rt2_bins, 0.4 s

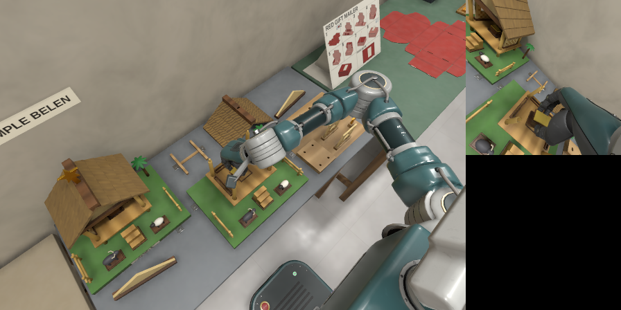R 479 -35 220, -9 -8 -99, 99 12 -10, 21, tips 15 28 124, 24 64 126, 6 65 125, -9 40 62, -20 38 54. Base. Camera 213 198 897, 39 -33 -86, -67 -74 -2

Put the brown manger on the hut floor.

0 147 93 74 124 130 99 239 128 128 128 128 128 128 128 128 128 128 128 128 128 128 128 128 128 128
